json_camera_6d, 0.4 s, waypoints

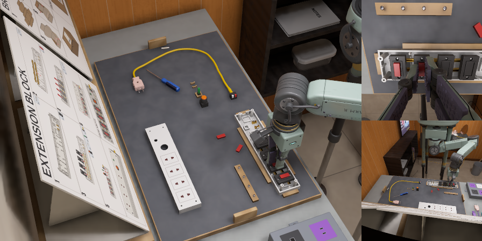R 246 100 1304, 2 65 76, -34 -71 61, 9. Base. Camera 1124, -2 -65 -76
{"arm": {"position": [0.246, 0.100, 1.304], "rotation": [-0.939, 0.275, -0.207, -0.344, -0.711, 0.614], "gripper": 0.009}, "base": [0.000, 0.000, 0.000]}

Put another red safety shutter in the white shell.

{"arm": {"position": [0.246, 0.100, 1.304], "rotation": [-0.939, 0.276, -0.208, -0.344, -0.711, 0.613], "gripper": 0.024}, "base": [0.000, 0.000, 0.000]}
